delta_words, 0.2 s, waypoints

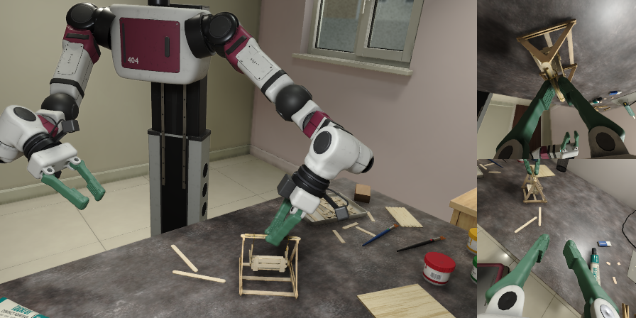R -271 341 654, 77 54 -35, -42 1 -91, 26. L 95 396 637, -44 90 -1, 0 0 -100, 8. Camera 503, 2 35 94, 100 -6 0

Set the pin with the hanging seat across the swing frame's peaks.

R right 1 tipleft 1 L down 1 tipaway 0 open 22
